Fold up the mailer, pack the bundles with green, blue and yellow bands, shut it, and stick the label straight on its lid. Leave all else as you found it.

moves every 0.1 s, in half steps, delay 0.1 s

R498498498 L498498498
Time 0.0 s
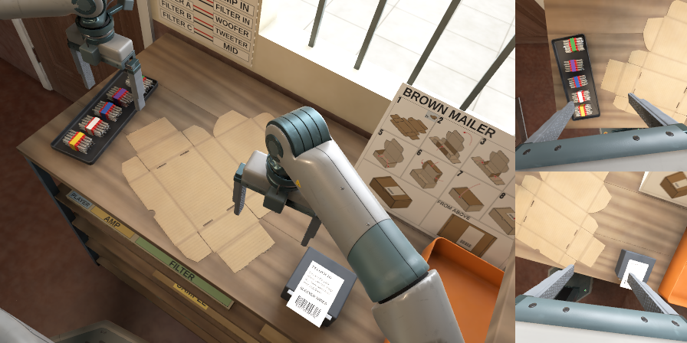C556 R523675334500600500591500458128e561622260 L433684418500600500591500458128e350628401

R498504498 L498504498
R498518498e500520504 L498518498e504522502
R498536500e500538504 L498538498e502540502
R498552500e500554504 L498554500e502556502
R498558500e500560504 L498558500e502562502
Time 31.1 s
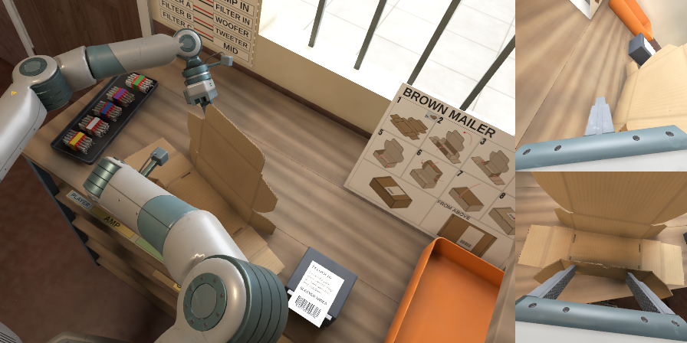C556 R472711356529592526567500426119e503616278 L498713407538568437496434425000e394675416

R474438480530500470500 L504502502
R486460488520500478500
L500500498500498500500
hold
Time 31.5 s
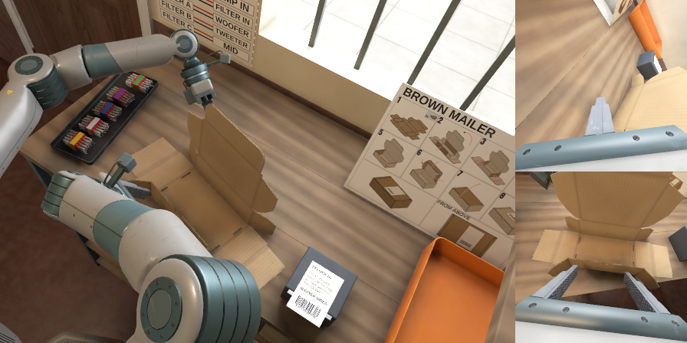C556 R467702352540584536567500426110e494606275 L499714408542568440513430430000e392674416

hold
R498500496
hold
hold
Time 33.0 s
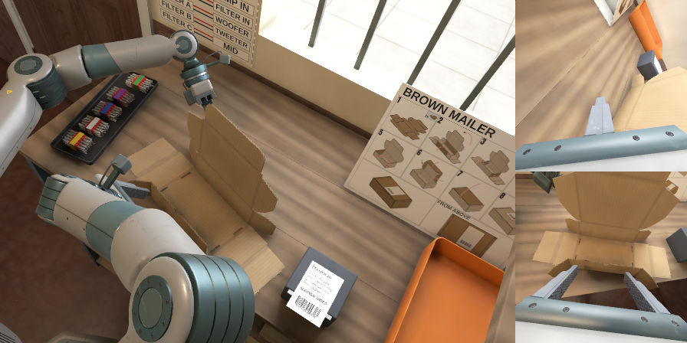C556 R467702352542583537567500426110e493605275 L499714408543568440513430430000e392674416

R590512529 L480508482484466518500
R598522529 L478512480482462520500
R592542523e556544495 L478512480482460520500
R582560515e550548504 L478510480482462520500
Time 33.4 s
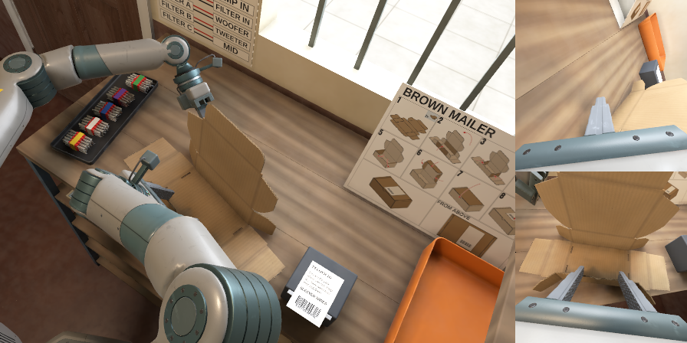C556 R480704356541583537567500426081e500609274 L497716406547567442531427439000e385675417

R562578505e542550512 L484506486486472514500
R544586498502498500500e534552520
R524584492e524550524
R508576490
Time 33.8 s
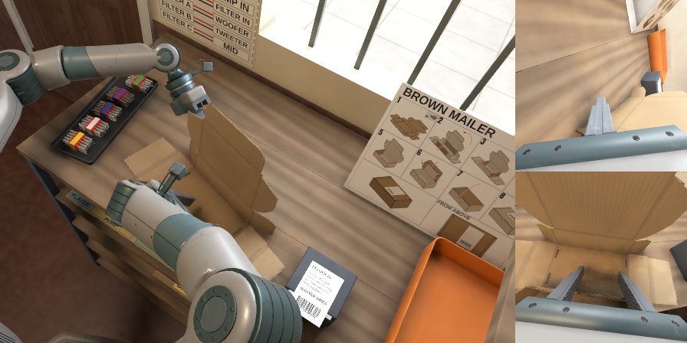C556 R489716357541583537567500426081e507616274 L494717404550567445545426450000e379674418

R500552492 L498498496
hold
hold
hold
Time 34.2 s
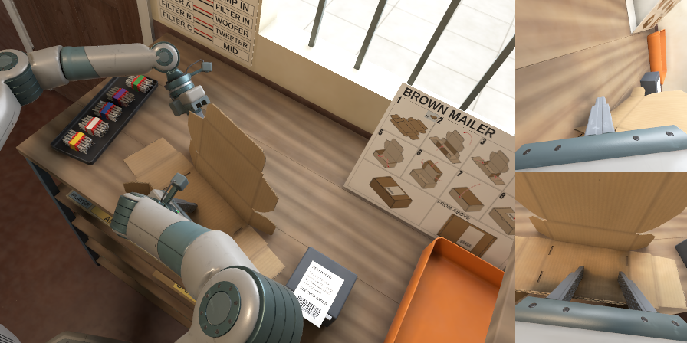C556 R490721357543582539567500426081e508620277 L494717404550567445545426450000e378674418

R498528494496500504500
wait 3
L502498500
L502498502
hold
hold
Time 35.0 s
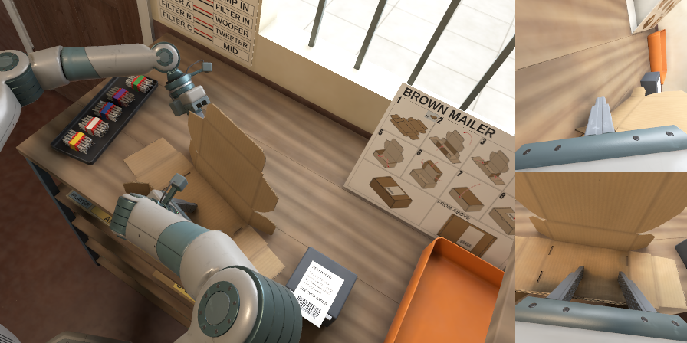C556 R490721357543581539567500426081e508620277 L494717404550567445545426450000e379675418

hold
L484504492
L464508488
L444508497504500496500
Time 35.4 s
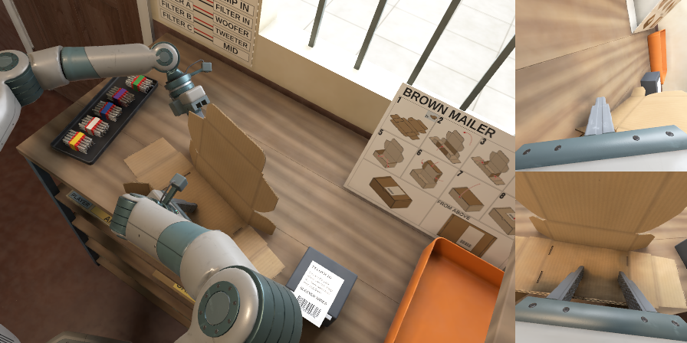C556 R490721357543581539567500426081e508620277 L493717404550567445545426450000e379675418

L428504507508500492500
L410502509516500488500e386500495
L394500501524498484500e364494489
L396500479528498484500
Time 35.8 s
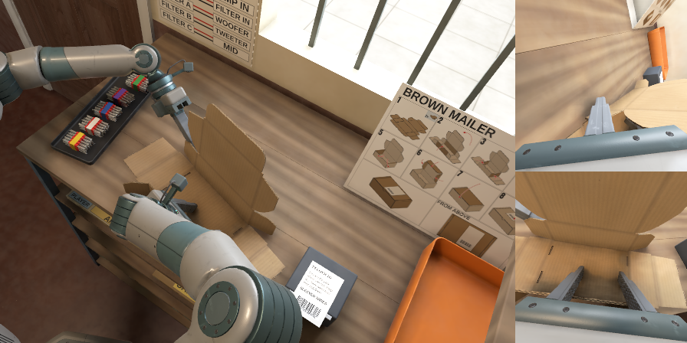C556 R490721357543581539567500426081e508620277 L482718405553567448542426447000e367676418

L410498455530498484500
L441500427528500488500
L475498408524500490500
L509498406516500494500
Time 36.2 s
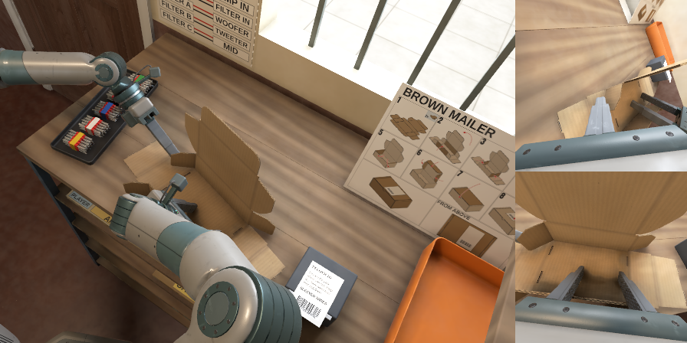C556 R490721357543581539567500426081e508620277 L469719398560570460537432436000e346675416

L537498418
L559500437
L576500457
L578500479e582486513
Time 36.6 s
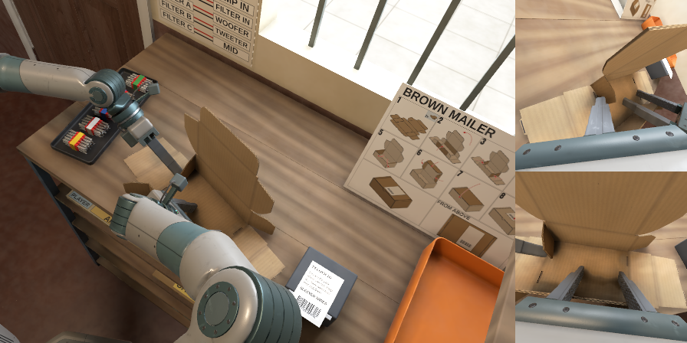C556 R490721357543581539567500426081e508620277 L474718386561571464536435433000e347674416

L572498495e572492511
L552498504e550492506
L524498502
L478500496500498504500
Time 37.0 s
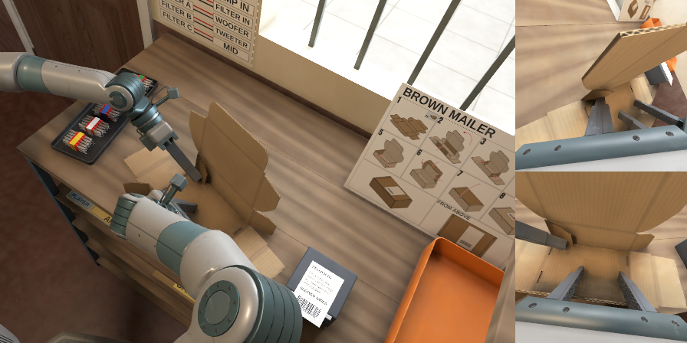C556 R490721357543581539567500426081e508620277 L484718385561571464535435433000e358672418

L440496489500498510500
L424496485500498524500
L424494485500496534500
L430494487500496542500
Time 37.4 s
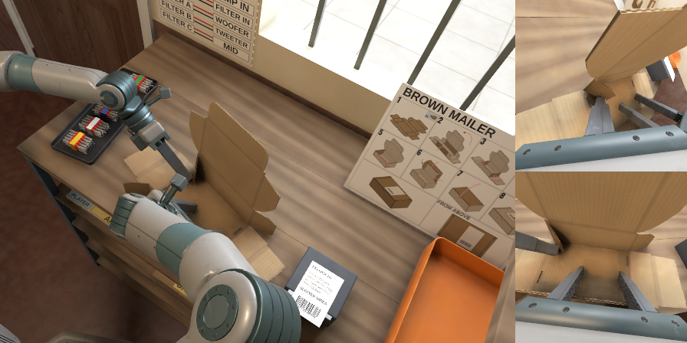C556 R490721357543581539567500426081e508620276 L476718384556574464540437433000e354672417

L430492497500494542500
L418494519500496534500
L404496541500498522500e448494490
L388498547506500514500e412500483
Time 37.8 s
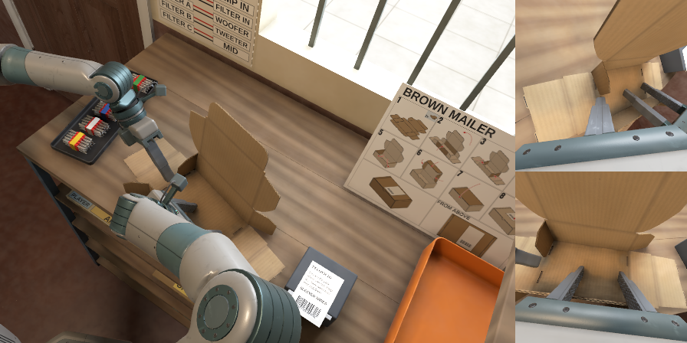C556 R490721357543581539567500426081e508620276 L465717384541584466554447434000e354668416

L376500541514500510500
L370500517524500510500
L366500493528500510500
L374498461524500508500
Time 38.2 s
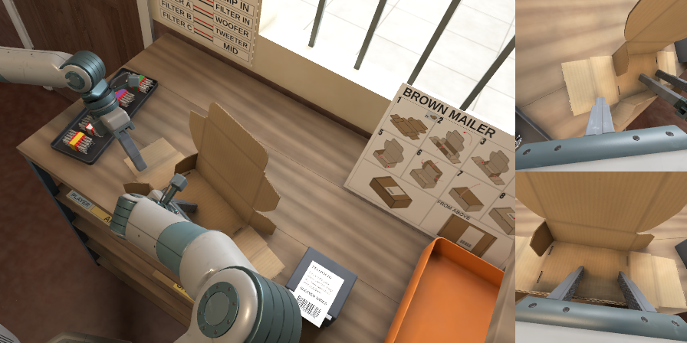C556 R490721357543581539567500426081e508620277 L446717390537589473556455431000e339668413

L389500435
L421500405504502500500
L459500384496502494500
L507500376488502490500
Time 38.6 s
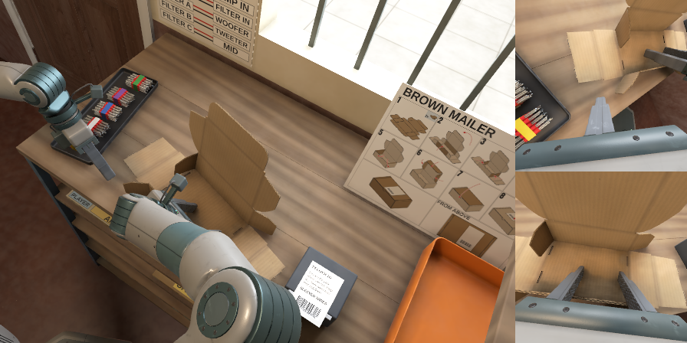C556 R490721357543581539567500426081e508620277 L430717380536591480557462427000e325671408

L549500378482502486500
L583502389484502488500e586470533
L601502407488500492500
L589500443
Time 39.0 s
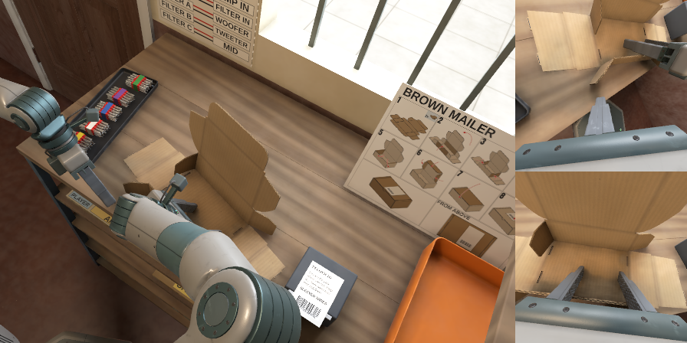C556 R490721357543581539567500426081e508620277 L436717362541587474554454430000e328670410

L568500481
L552502530
L543506566498500498500
L525506586
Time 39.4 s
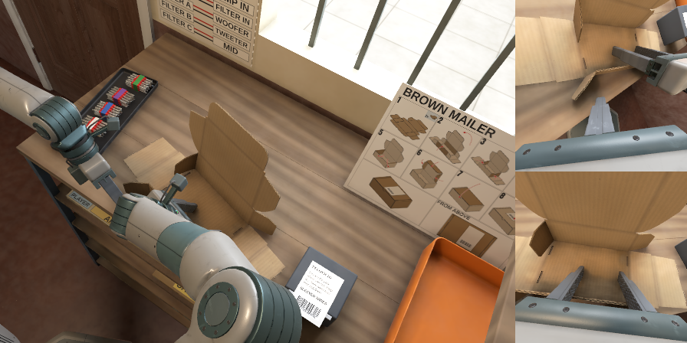C556 R490721357543581539567500426081e508620277 L447718360542587472554452431000e342666414

L505504594
L493502598
L497500598
L519500590
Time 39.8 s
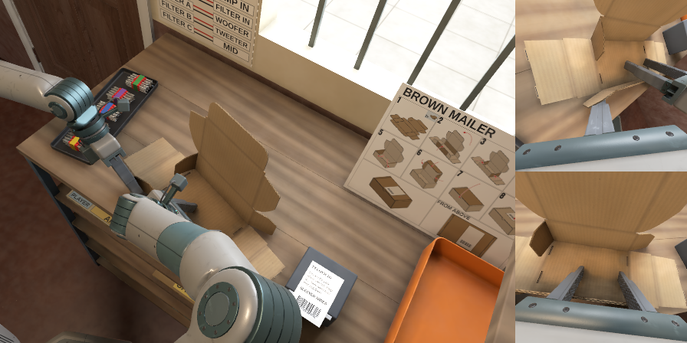C556 R490721357543581539567500426081e508620277 L448718375542586471553451431000e339669413

L545498578500500502500e534490510
L572500547494500508500e578484521
L590498517488500514500e612476525
L590500485482500520500e628474523
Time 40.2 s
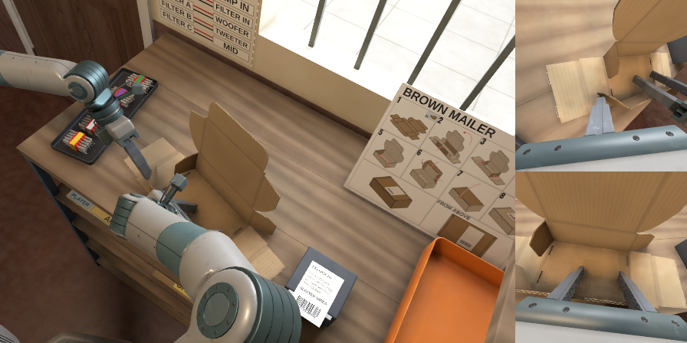C556 R490721357543581539567500426081e508620276 L455718386541586470554451432000e342669414

L578500459478500522500
L557500435478498524500
L537498422478498524500
L513500416484498518500
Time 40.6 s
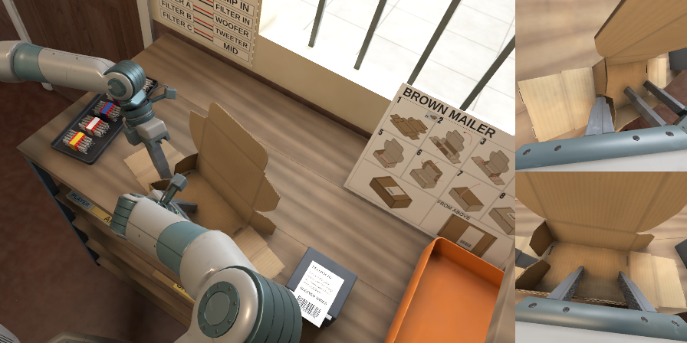C556 R490721357543581539567500426081e508620277 L466718380530587460560450437000e360665417

L495500422
L487500444496500504500
L492494472
L504472516502500496500
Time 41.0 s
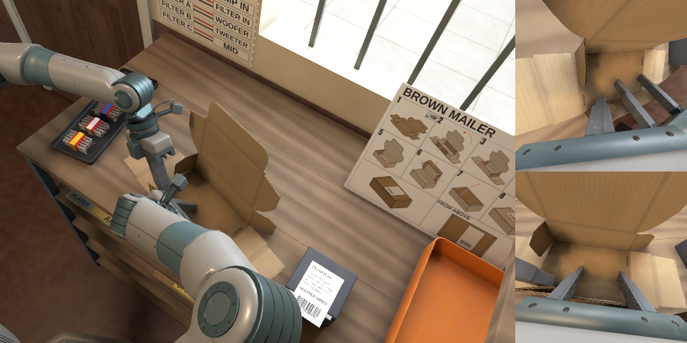C556 R490721357543581539567500426081e508620277 L466718369525586456564451440000e367664417

L512446550506500490500
L513428564512500480500
L503426562518500474510e448484494
L487442562522500476508e442484493
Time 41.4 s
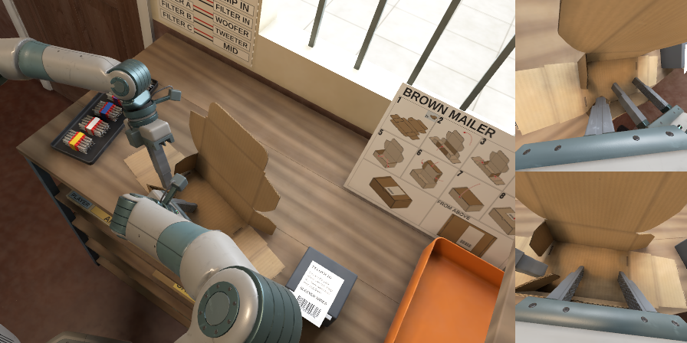C556 R490721357543581539567500426081e508620277 L468711375530586459561449439000e365663417

L471460570526500486515
L453488588526500504500
L437512609526500522509
L425528621528498534500
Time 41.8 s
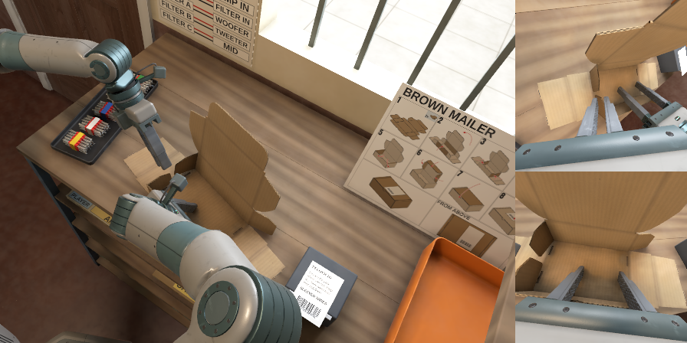C556 R490721357543581539567500426081e508620277 L463705387536588470557454432024e357660416

L419534627528498540509e502488498
L419540623530498542500e506486498
L421546613532498542507
L427554597534498540500
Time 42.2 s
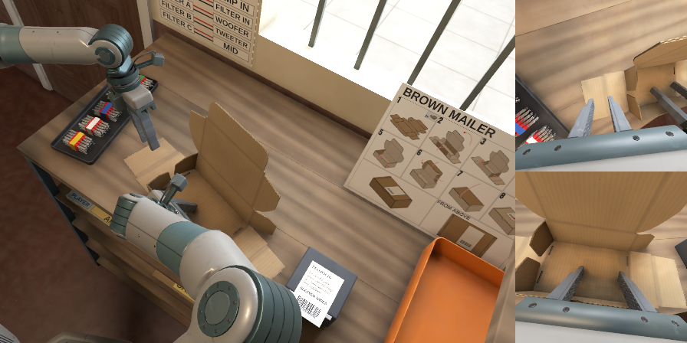C556 R490721357543581539567500426081e508620277 L451711406518597484564476427040e355659416

L435558581534498538500
L453544554526498528500
L472526530
L488510512508500508500
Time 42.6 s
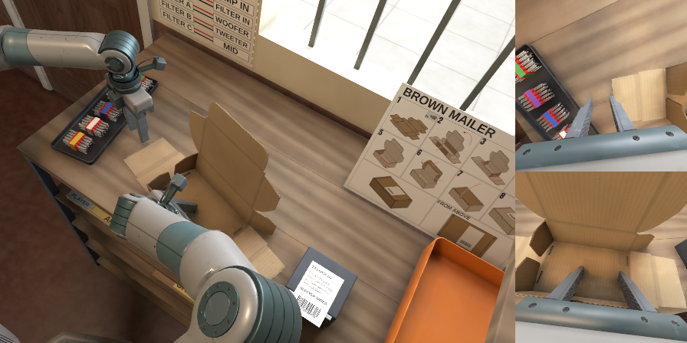C556 R490721357543581539567500426081e508620277 L442719418500600500567500426040e357659416

hold
hold
hold
hold
hold
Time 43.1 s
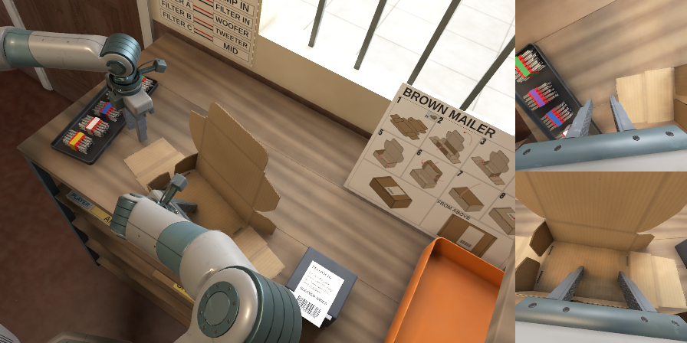C556 R490721357543581539567500426081e508620277 L441719419498600502567503426040e358659416

L502500498
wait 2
L502514494
L504524490
L508524486
L512516484
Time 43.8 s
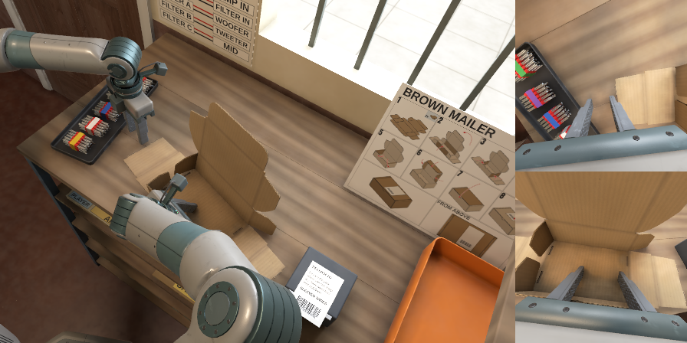C556 R490721357543581539567500426081e508620277 L441722418498600502567503426040e358660416

L514508482
L516500482
L512490486
L512476486e510482498
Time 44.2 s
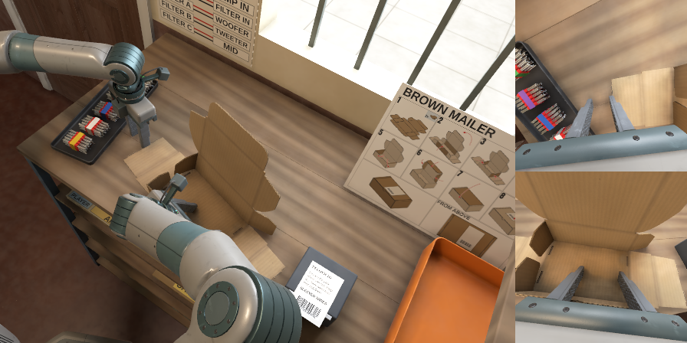C556 R490721357543581539567500426081e508620277 L442723417498600502567503426039e359660416

L514462484
L520450478
L526446472
L530448466
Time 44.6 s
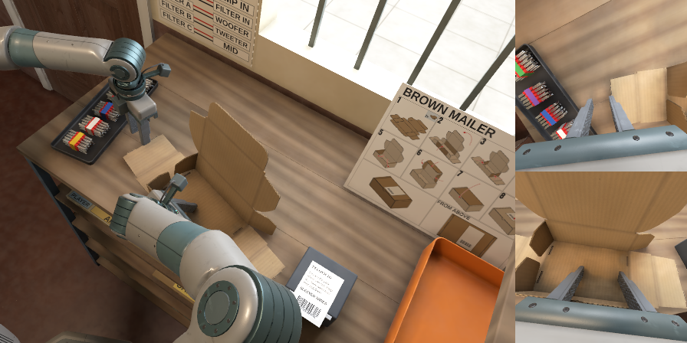C556 R490721357543581539567500426081e508620277 L443718415497600503568504426038e361657416

L538454458
L542468454
L540496456
L534528462
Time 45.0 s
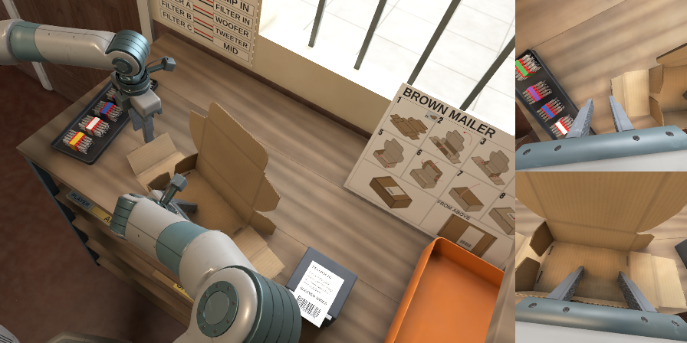C556 R490721357543581539567500426081e508620277 L448709410497600503568504427038e365653415

L526556472
L520558480500500498500
L512544486
L508524490
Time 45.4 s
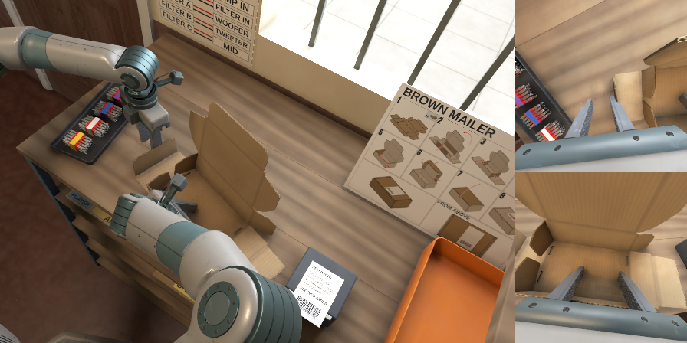C556 R490721357543581539567500426081e508620277 L452717406498600502567503426040e370655416

L508494492494500494500
L512476488486500488500
L522458478478500480500e476496498
L532448468472500474500
